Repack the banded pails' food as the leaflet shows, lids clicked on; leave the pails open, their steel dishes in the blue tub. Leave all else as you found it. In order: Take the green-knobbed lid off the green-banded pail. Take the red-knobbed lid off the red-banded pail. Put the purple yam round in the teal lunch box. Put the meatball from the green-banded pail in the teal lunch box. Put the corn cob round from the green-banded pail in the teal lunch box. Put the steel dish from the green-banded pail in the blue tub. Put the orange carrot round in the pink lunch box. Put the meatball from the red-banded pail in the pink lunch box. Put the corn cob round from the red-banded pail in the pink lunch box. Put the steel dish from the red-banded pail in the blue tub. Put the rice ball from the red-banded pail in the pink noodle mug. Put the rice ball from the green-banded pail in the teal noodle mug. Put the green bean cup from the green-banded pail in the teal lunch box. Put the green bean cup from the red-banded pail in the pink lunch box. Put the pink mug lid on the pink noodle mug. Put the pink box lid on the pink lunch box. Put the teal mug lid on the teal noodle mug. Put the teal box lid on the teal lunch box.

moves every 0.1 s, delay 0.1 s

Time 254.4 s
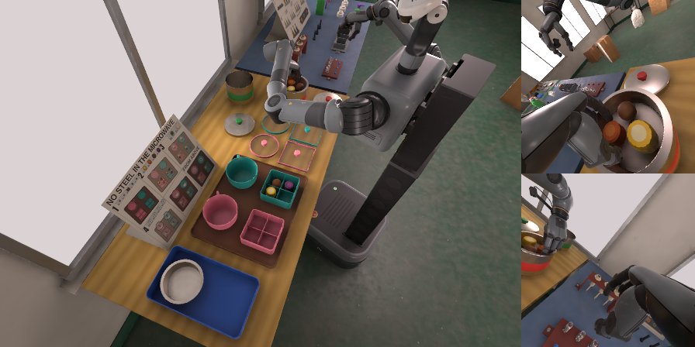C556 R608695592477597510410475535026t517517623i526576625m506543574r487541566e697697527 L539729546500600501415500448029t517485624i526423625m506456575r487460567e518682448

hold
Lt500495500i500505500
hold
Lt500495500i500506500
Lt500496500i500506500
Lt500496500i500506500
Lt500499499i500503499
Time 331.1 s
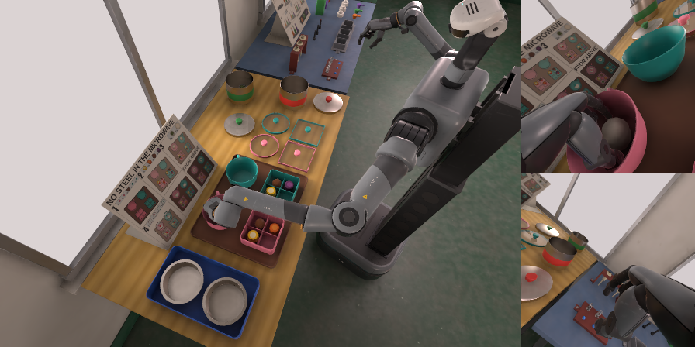C556 R630695575476597509408475531026t517517623i526576625m506543574r487541566e722697513 L462744369500600500563500422037t516491624i527418625m506457572r487460564e561681335

L500482500
L500470500m500500501
L501459501
L501452504500499500500
L500450510500498500500t500499500e500473493
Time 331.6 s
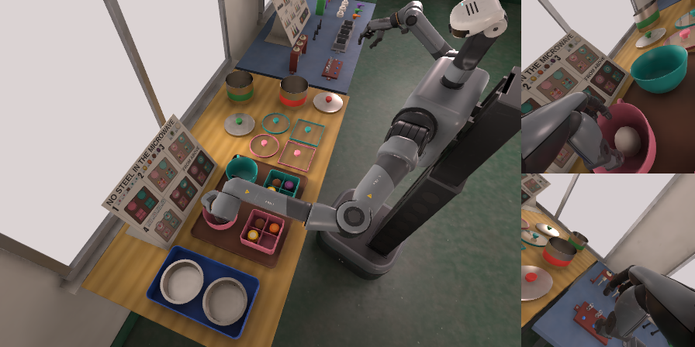C556 R630695575476597509408475531026t517517623i526576625m506543574r487541566e722697513 L462729369500600500563500422037t516491624i527418625m506457575r487460566e562675333

L500454520499496500500e498474496
L500462532498492501500
L499472542497490502500
L499484549496489502500
L499492553496488502500
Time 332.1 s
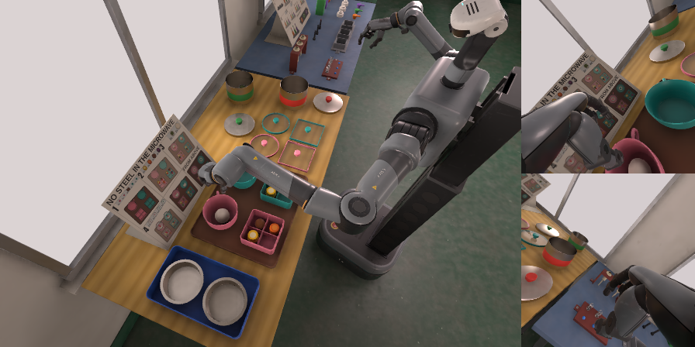C556 R630695575476597509408475531026t517517623i526576625m506543574r487541566e722697513 L461708385498600495573498431036t516490624i527418625m506457575r487460566e560662331

L499498553497487502500
L499500553497487503500
L499501554497488503500
L499501555496488503500
L499501555496487503500
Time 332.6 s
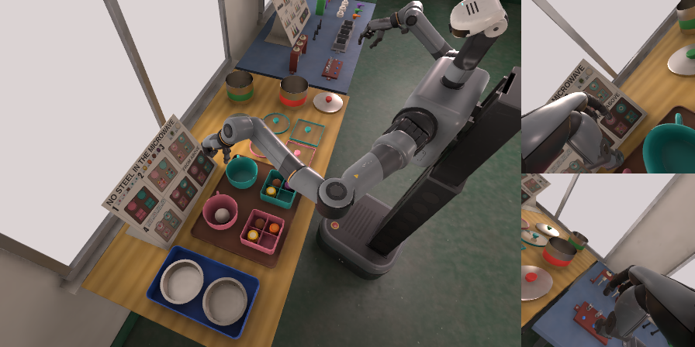C556 R630695575476597509408475531026t517517623i526576625m506543574r487541566e722697513 L461707414496599487587497451036t516490624i527418625m506457575r487460566e549663342

L499500555496487503500
L500500554496488502500
L500500551496489502500
L500500546497490503500
L500500538497491503500
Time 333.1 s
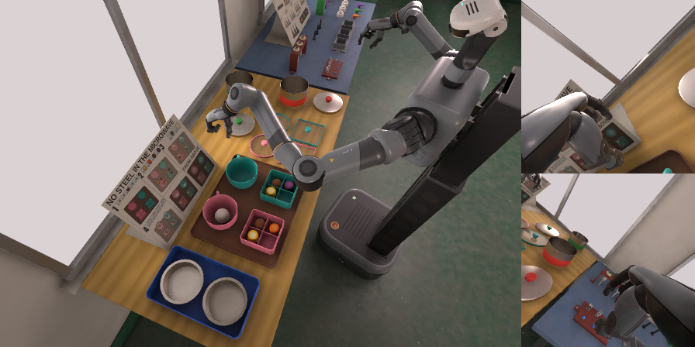C556 R630695575476597509408475531026t517517623i526576625m506543574r487541566e722697513 L460707443496598478596498473036t516490624i527418625m506457575r487460566e536674369

L500500529498493502500
L500499520499496501500
L500500510499498500500
L500500504
hold
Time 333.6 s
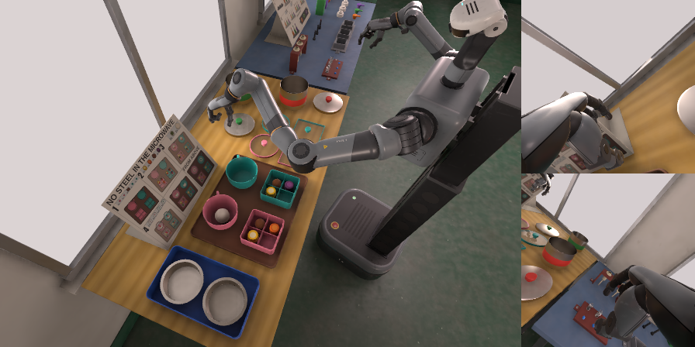C556 R630695575476597509408475531026t517517623i526576625m506543574r487541566e722697513 L460707455496597475598500483036t516490624i527418625m506457575r487460566e534675387

hold
B500500499
B500500493
B500500481
R501500500 L501500501 B500500466
B499500453
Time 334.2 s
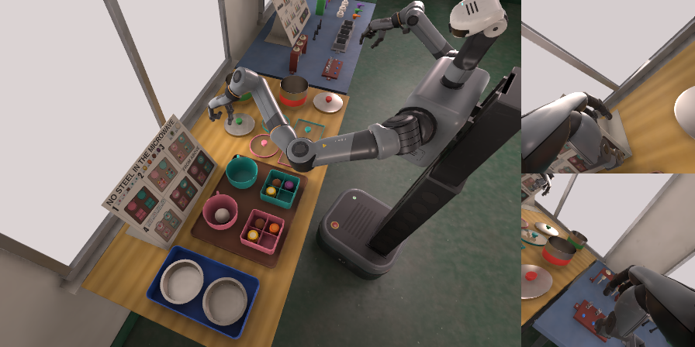C556 R633695575477597509409475533026t517517623i526576625m506543574r487541566e724697511 L460707459495597475598500480036t516490624i527418625m506457575r487460566e533675389

R503501501 L502499503 B499500443
B499500436
B500500430
R500499500 L500500500 B500500427
B499500426
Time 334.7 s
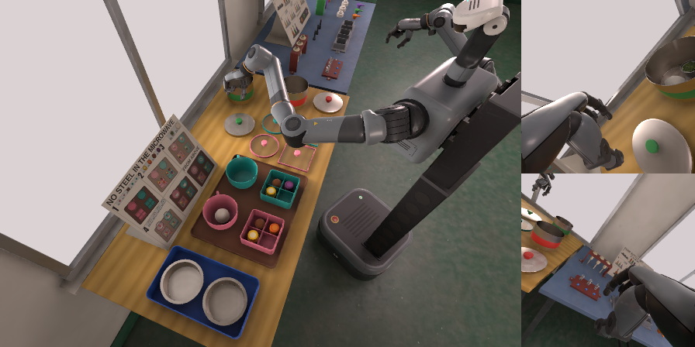C556 R669695576479597514419475552026t517517623i526576625m506543574r487541566e743697493 L474707501490597477591500459036t516490624i527418625m506457575r487460566e530675417

B499500427
B499500431
B500500438
B500500448
B500500459
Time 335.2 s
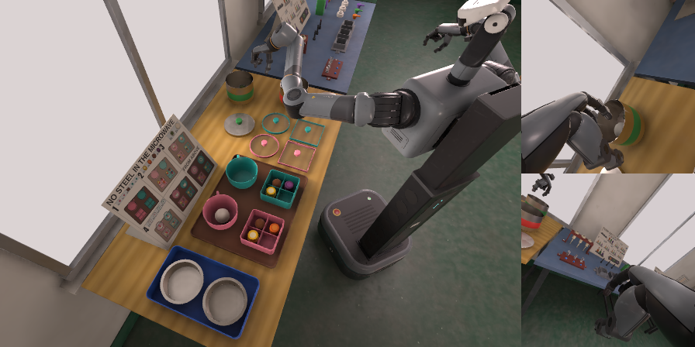C556 R707695567483597519434475571026t517517623i526576625m506543574r487541566e760697467 L501707542484597480579500438036t516490624i527418625m506457575r487460566e534675450

R498500500 L498501499 B500500471
B500500484
R498499500 L498500498 B502500499
B512500517
B526501535
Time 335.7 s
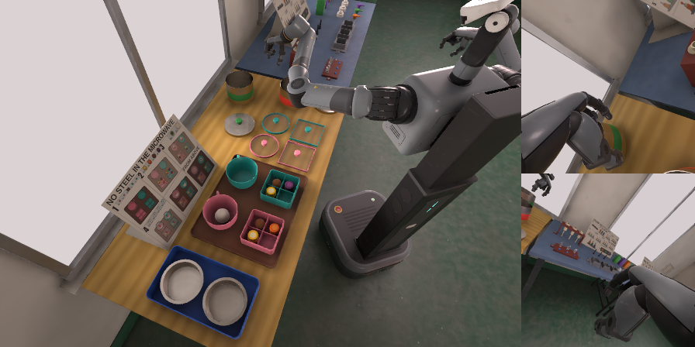C556 R724695560485597521443474578026t517517623i526576625m506543574r487541566e764697457 L516707559482597482571500429036t516490624i527418625m506457575r487460566e538675461

R496502504 L496504502500499500500 B537502550
R495503506 B544502557
L497503501 B546502558
B543502554
B534502545
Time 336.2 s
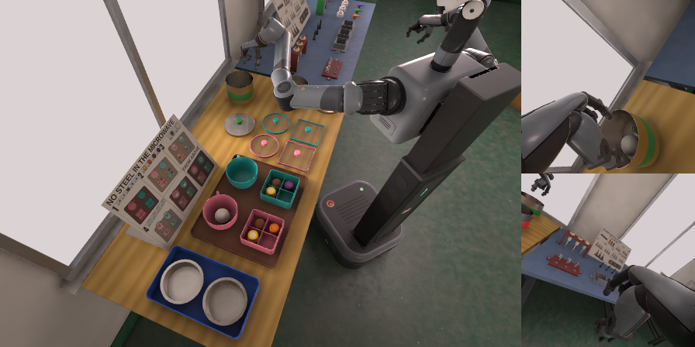C556 R688696590482597517429475566026t517517623i526576625m506543574r487541566e748697495 L484708550486597478583500444036t516490624i527418625m506457575r487460566e524675457

B522501528
L502497499 B509500509
R505498497 L504496500
hold
hold
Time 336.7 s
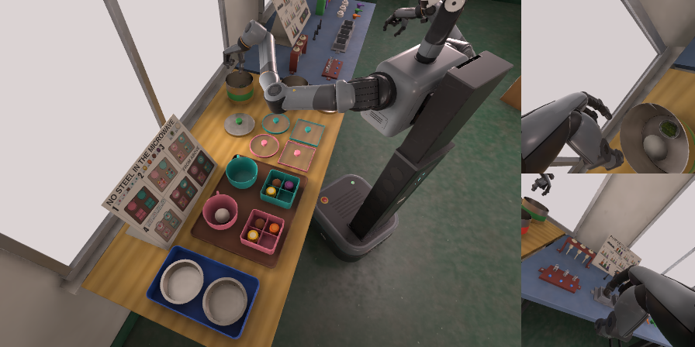C556 R669695602481597516423475559026t517517623i526576625m506543574r487541566e737697514 L469707543488597477588500452036t516490624i527418625m506457575r487460566e518675455

hold
hold
R500500500
hold
hold
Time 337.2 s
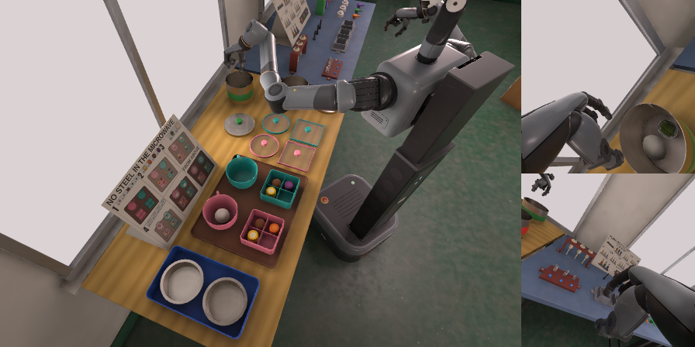C556 R669695602480597516423475559026t517517623i526576625m506543574r487541566e737697513 L469707543488597477588500452036t516490624i527418625m506457575r487460566e518675455

L500500500
L499503500t500502500i500497500
L499512500
L500521499i500498500
L501523499
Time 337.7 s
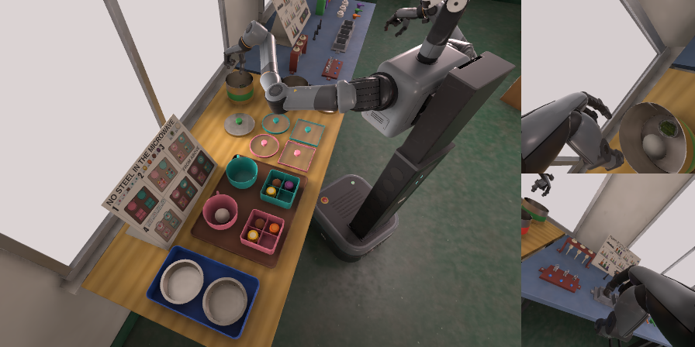C556 R669695602480597516423475559026t517517623i526576625m506543574r487541566e737697513 L469708543488597478588500453038t516491624i527416625m506457575r487460566e518676455

L500520500
L500514500
L500506500
hold
L500500499
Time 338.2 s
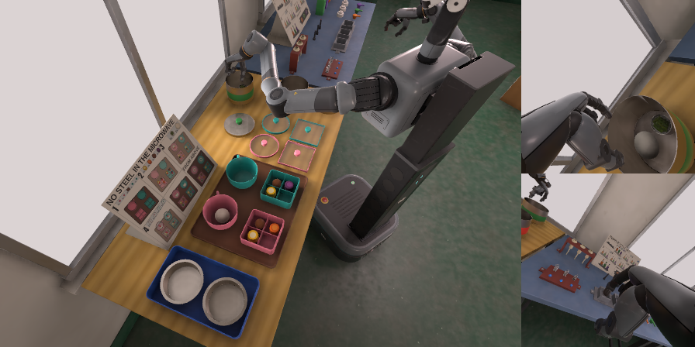C556 R669695602480597516423475559026t517517623i526576625m506543574r487541566e737697513 L469718543488597477588500453039t516492624i527415625m506457575r487460566e519680454

hold
hold
L504509497499501500500
L507519495
L505528496
L502534499
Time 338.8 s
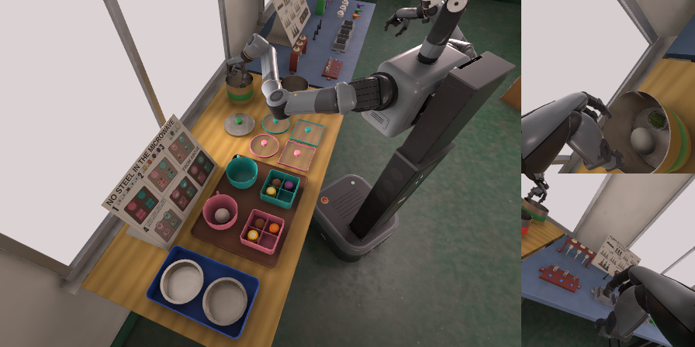C556 R669695602480597516423475559026t517517623i526576625m506543574r487541566e737697513 L471723541487596477588500452039t516492624i527415625m506457575r487460566e519682452

L500536500
L500534500e504509501
L501529500
L500523500
L500517500
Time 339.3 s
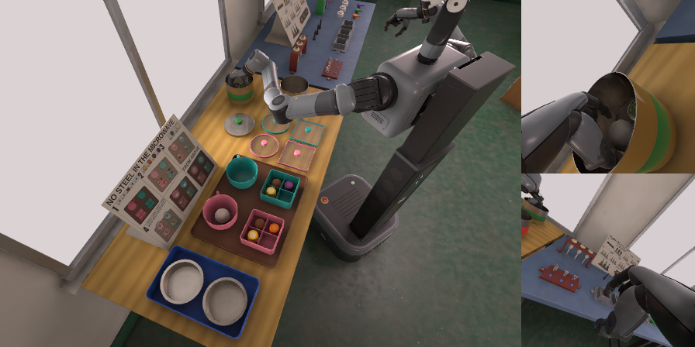C556 R669695602480597516423475559026t517517623i526576625m506543574r487541566e737697513 L471741541488596477588500452039t516492624i527415625m506457575r487460566e522687453

L500512500
L500506500
hold
L500500499
hold
Lt500498500i499503500
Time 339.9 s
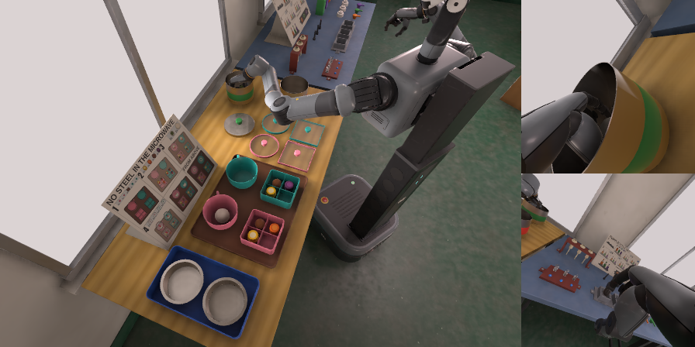C556 R669695602480597516423475559026t517517623i526576625m506543574r487541566e737697513 L471746541488596477588500452039t517492624i527415625m506457575r487460566e523689453

Lt500496500i499505500
hold
Lt500497500i500501500
Lt500498500i500499500
hold
Li499505500m500500499
Lt500495499i499509499m500500497r500500498
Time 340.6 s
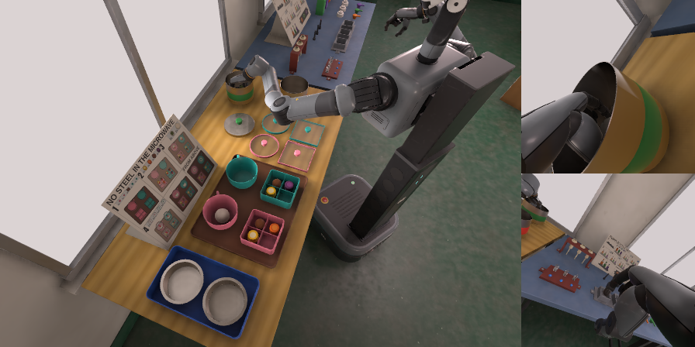C556 R669695602480597516423475559026t517517623i526576625m506543574r487541566e737697513 L471746541488596477588500452034t517488624i527418625m506457575r487460566e523689453

Lt501490499i499513499r500500497
Li499510499m500500497
Lt501487499i499512499m500500497r500500497
Lm500500497r500500497
Lt501487499i499512498m500500497
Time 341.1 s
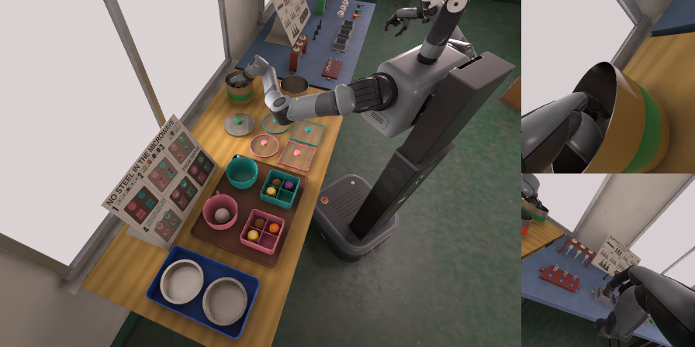C556 R669695602480597516423475559026t517517623i526576625m506543574r487541566e737697513 L471746541488596477588500452030t516486623i526423625m506456570r487460563e523689453

L500498500t502487499m500500497r500500497
L500488500
L500475500m500500497r500499497
L500463500
L501455500
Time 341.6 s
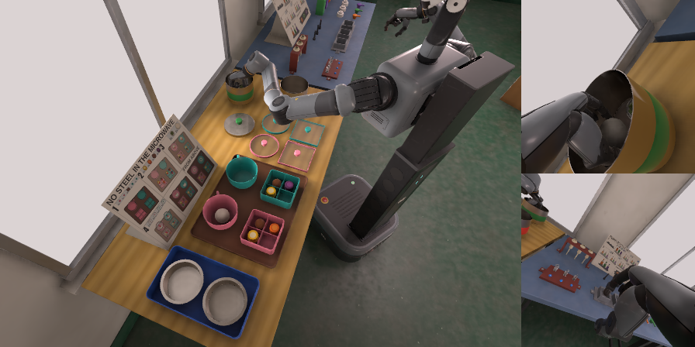C556 R669695602480597516423475559026t517517623i526576625m506543574r487541566e737697513 L471739541488596477588500452030t515486624i526423625m506456566r487459558e522688452

L501449500m500499498r500499499e491480498
L500448498
L501452487500498499500
L502460475501496499500
L502475462501494500500
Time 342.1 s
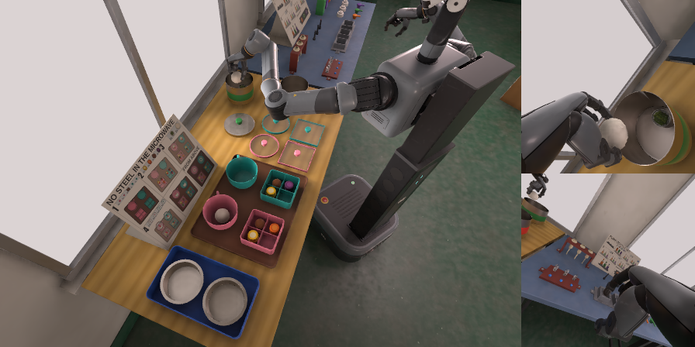C556 R669695602480597516423475559026t517517623i526576625m506543574r487541566e737697513 L472713537488597477588500453030t515486624i526423625m506455564r487458557e518679449

L502489452501493499500
L502497448501493499500e497495452
L503500447501492499500e499490451
L503501447501492499500e503490451
L503501447501492499500e506487451
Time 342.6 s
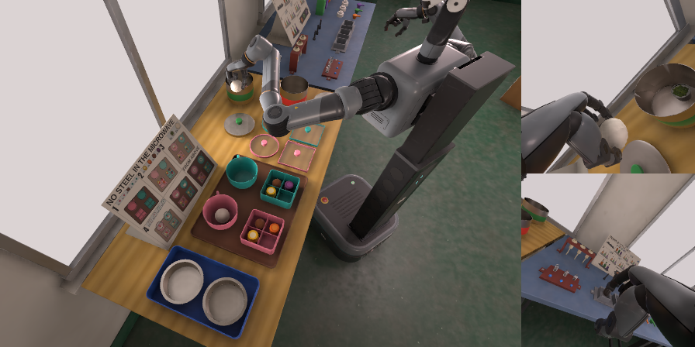C556 R669695601480597516423475559026t517517623i526576625m506543574r487541566e737697513 L473708514491597479593501464030t515486624i526423625m506455564r487458557e516675426

L503501446501491499500t504488498r500499499
L503501446501491499500
L503501447501492499500
L503501448501492499500e521490456
L504501448501492499500e525507460
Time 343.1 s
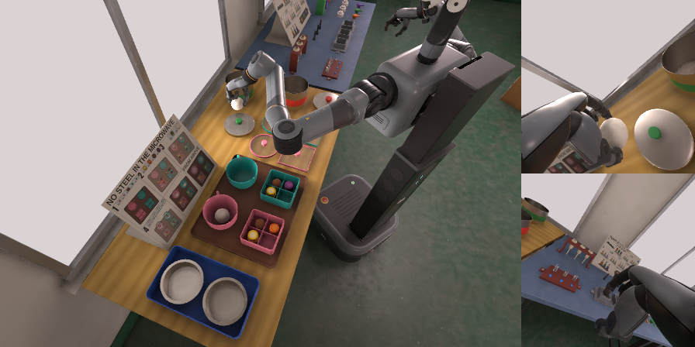C556 R669695601480597516423475559026t517517623i526576625m506543574r487541566e737697513 L476708482495598481598501480030t517486623i526423625m506455564r486457556e522666399

L503501447500492500500t501488499
L502501446500492500500
L502501445501492499500
L503501445501491499500
L503501445500491500500
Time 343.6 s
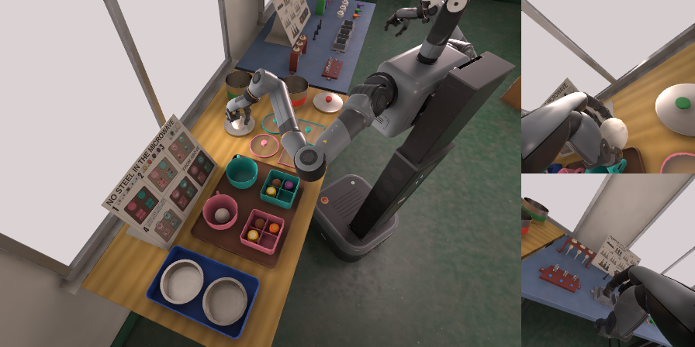C556 R669695601480597516423475559026t517517623i526576625m506543574r487541566e737697513 L478708454498599484600501494030t516486623i526423625m506455564r486457556e539675379

L503501446500492500500e538510476
L503501446501492499500e538507479
L503502446501492499500e538508482
L503505448501492500500e537510487
L503513457500493500500e533518495
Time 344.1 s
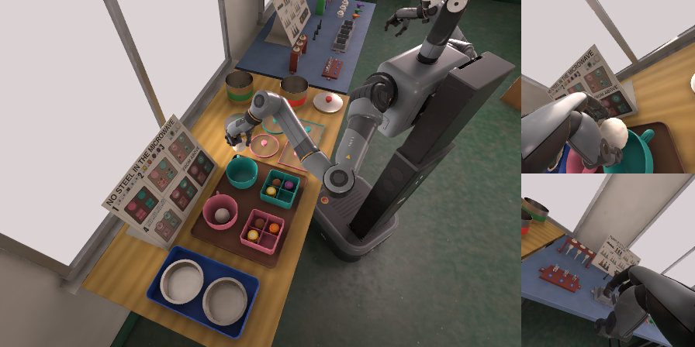C556 R669695601480597516423475559026t517517623i526576625m506543574r487541566e737697513 L480708427501599486600500507030t516486623i526423625m506455564r486457556e560682367

L502521469500495500500e527520500
L501524483
L501522493
L501515498
L500507500500499500500
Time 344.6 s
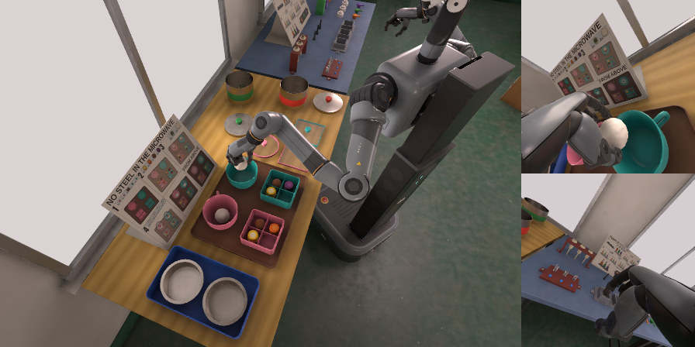C556 R669695601480597516423475559026t517517623i526576625m506543574r487541566e737697513 L481719413502599487599500514030t516486623i526423625m506455564r486457556e573689366

hold
hold
hold
hold
L500512500
L499525501
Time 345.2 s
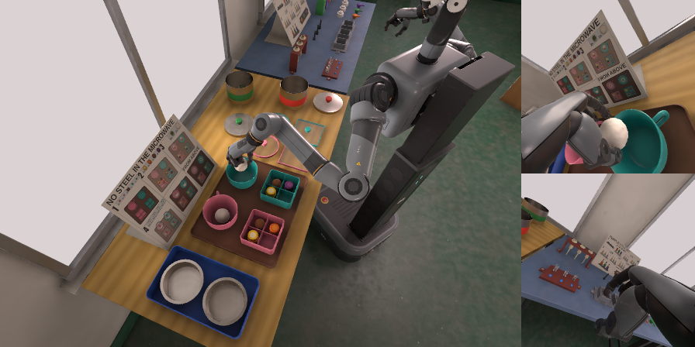C556 R669695601480597516423475559026t517517623i526576625m506543574r487541566e737697513 L481720413502599487599500515030t516486623i526423625m506455564r486457556e573690366

L499533501
L500537500e506506503
L500534500e505505502
L501528500
L501521501
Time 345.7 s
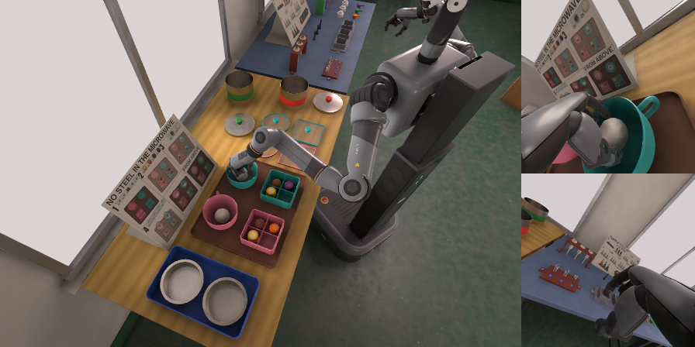C556 R669695601480597516423475559026t517517623i526576625m506543574r487541566e737697513 L480738413502599487599500515030t516486623i526423625m506455564r486457556e576693368

L500514500
L500507500
hold
hold
hold
Lt501494499i500506499
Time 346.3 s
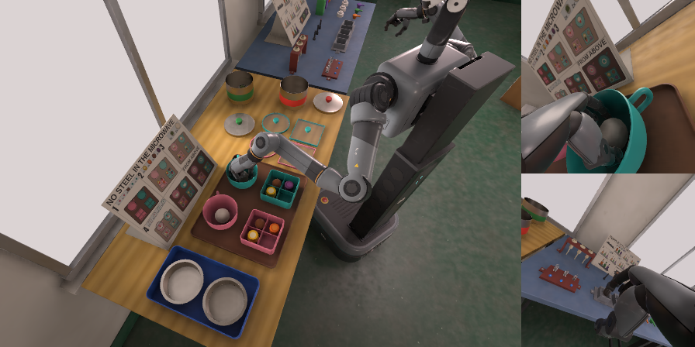C556 R669695601480597516423475559026t517517623i526576625m506543574r487541566e737697513 L480744413502599487599500515030t516486623i526423625m506455564r486457556e577695369

Lt500499500i500501500
Lt500501500i500499500
Lt500501500i500499500
Lt500502500i500498500
Lt500503500i500498500
Li500498500
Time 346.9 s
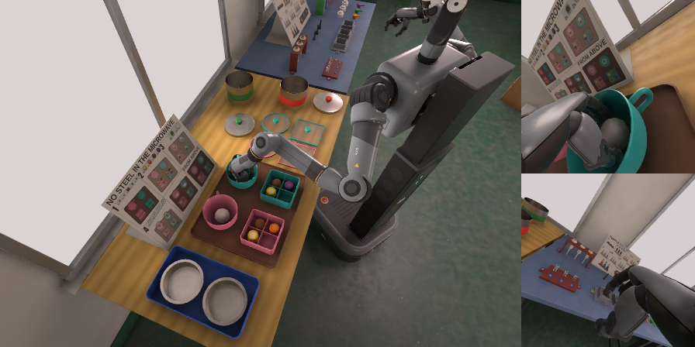C556 R669695602480597516423475559026t517517623i526576625m506543574r487541566e737697513 L480744413502599487599500515034t516489623i527420625m506455564r486457556e577695369

Lt500501500i500498500m500501504r500501503
Lm500500506r500501505
Lt501499500m500500506r500501505
Lm500500506r500501505
L500499500m500500505r500501505
L500493500m500500504r500501504
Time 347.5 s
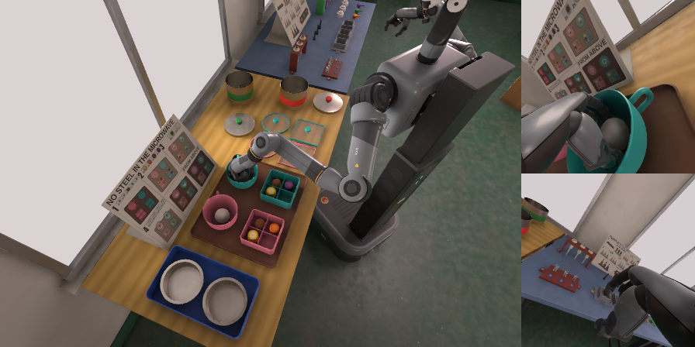C556 R669695601480597516423475559026t517517623i526576625m506543574r487541566e737697513 L480744413502599487599500515036t517490623i527418625m506456571r487458562e577695369

L500483500r500501503
L500470500
L500458500e493488494
L500453505e488487495
L499451512501501500500e482491500
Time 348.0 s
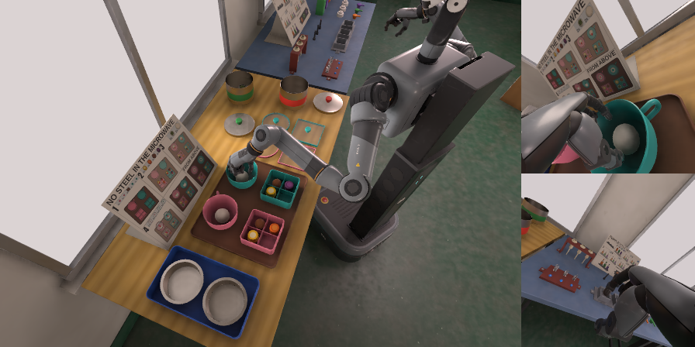C556 R669695601480597516423475559026t517517623i526576625m506543574r487541566e737697513 L480734413502599487599500515036t517490623i527418625m506456575r487460566e575692367

L499456524501502500500e476495504
L499467536502503499500e469497509
L498479545503504499500e465498514
L498490551503504500500e465498516
L499497552503504500500e466498518
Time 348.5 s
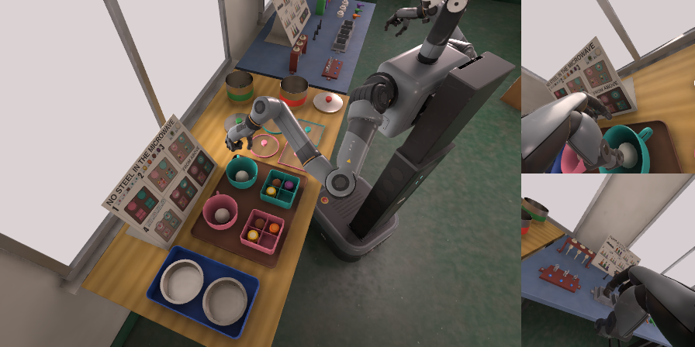C556 R669695601480597516423475559026t517517623i526576625m506543574r487541566e737697513 L480711428502600490599499511036t517490623i527418625m506456575r487460566e561689370

L499499552504504499500e467498520
L499499553504504500500
L499499552503504500500
L499500552504505500500
L499500553504505500500
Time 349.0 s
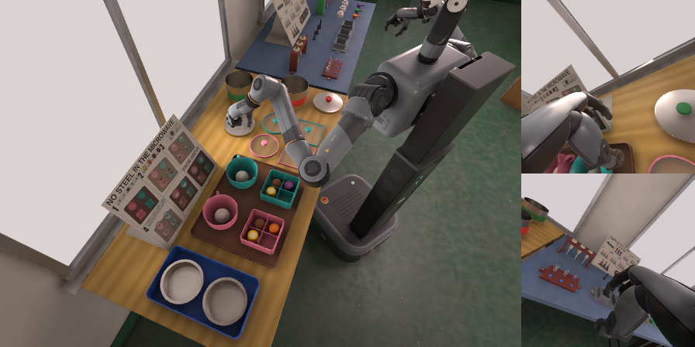C556 R669695601480597516423475559026t517517623i526576625m506543574r487541566e737697513 L479710458502600496600499503036t517490623i527418625m506456575r487460566e542687382

L499499553504504500500e472493530
L499499553504504500500e474493531
L499500553505505500500
L499500553505505500500
L499500553504505500500
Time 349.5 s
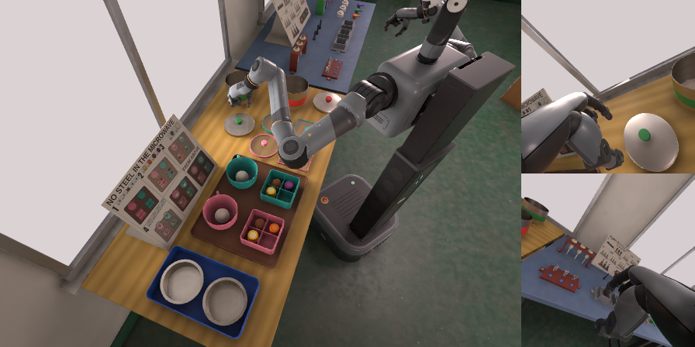C556 R669695601480597516423475559026t517517623i526576625m506543574r487541566e737697513 L478710487502600502600498495036t517490623i527418625m506456575r487460566e527684400

L499500553504505500500
L500500553505504500500
L500500553505504500500
L500500554504505500500
L500500554504505500500
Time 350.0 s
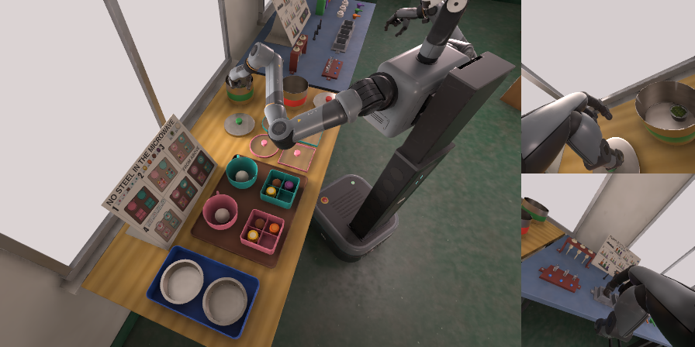C556 R669695602480597516423475559026t517517623i526576625m506543574r487541566e737697513 L477710516502600508599499487036t517490623i527418625m506456575r487460566e520686423

L500500553504505500500
L500501553504505500500
L500503550504504500500e504497539
L500507544504504500500e505497534
L500513533503503500500e507501524
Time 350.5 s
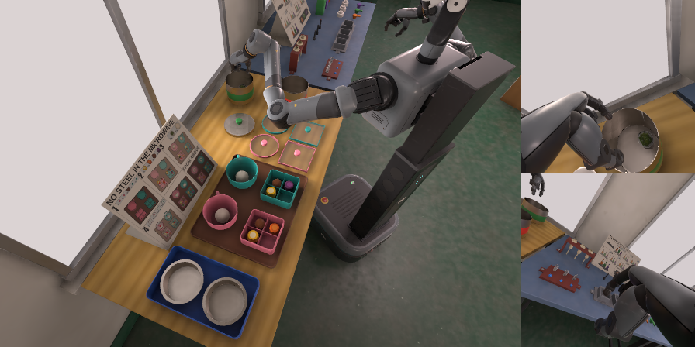C556 R669695602480597516423475559026t517517623i526576625m506543574r487541566e737697513 L477710545504599514598499479036t517490623i527418625m506456575r487460566e520686447

L501519518
L501518507502501500500
L500512502
L500506501
hold
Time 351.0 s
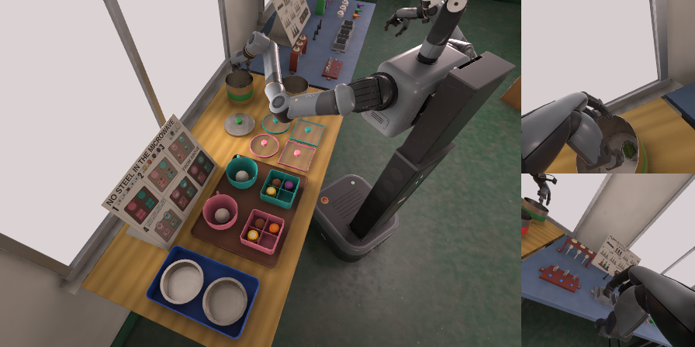C556 R669695601480597516423475559026t517517623i526576625m506543574r487541566e737697513 L476718554504599517597500476036t517490623i527418625m506456575r487460566e523687454

L501501500
hold
hold
L500510500t500499500i500501500
L500521500500499501500t500495500i500505500m500500499r500500499
